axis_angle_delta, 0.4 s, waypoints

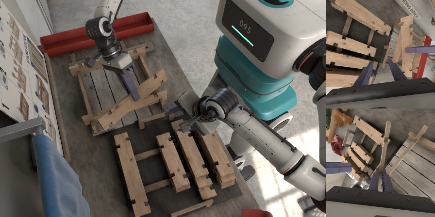R 478 -103 959, -14 46 -88, 26 -84 -48, 11. L 404 55 967, 16 -48 -86, 28 -81 51, 58. Base. Camera 658 411 1709, -27 -47 -84, -87 49 1

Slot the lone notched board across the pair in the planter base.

right position: 4.5 -6.1 -0.2; rotation: -0.46 -0.27 0.85 27.0; gripper: 0.0
left position: -0.5 3.7 -1.9; rotation: 0.40 0.24 0.89 26.3
base: 0.0 0.0 0.0
